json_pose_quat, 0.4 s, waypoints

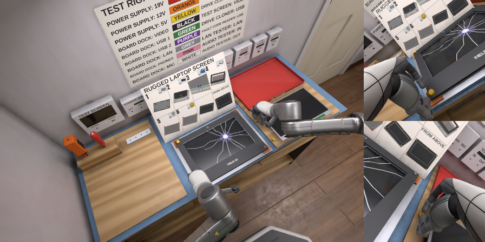R 690 -205 819, 0 0 -100, 100 0 0, 1, tips 18 38 123, 19 62 124, 7 48 68, -11 47 60. L 541 200 860, 0 -1 -100, -100 0 0, 11, tips 16 -31 122, 18 -71 124, 6 -47 80, -11 -44 71. Base. Camera 335 300 1726, 51 -17 -85, -46 -88 -10
{"right": {"position": [0.690, -0.205, 0.819], "rotation": [0.001, 0.706, 0.708, 0.001], "gripper": 0.001, "thumb": [0.018, 0.038, 0.123], "index": [0.019, 0.062, 0.124], "middle": [0.007, 0.048, 0.068], "ring": [-0.011, 0.047, 0.060]}, "left": {"position": [0.541, 0.200, 0.860], "rotation": [0.000, 0.708, -0.707, 0.004], "gripper": 0.011, "thumb": [0.016, -0.031, 0.122], "index": [0.018, -0.071, 0.124], "middle": [0.006, -0.047, 0.080], "ring": [-0.011, -0.044, 0.071]}, "base": [0.000, 0.000, 0.000]}

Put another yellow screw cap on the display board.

{"right": {"position": [0.690, -0.205, 0.817], "rotation": [0.001, 0.706, 0.708, 0.000], "gripper": 0.004, "thumb": [0.018, 0.036, 0.123], "index": [0.019, 0.064, 0.124]}, "left": {"index": [0.018, -0.070, 0.123], "ring": [-0.011, -0.044, 0.072]}}
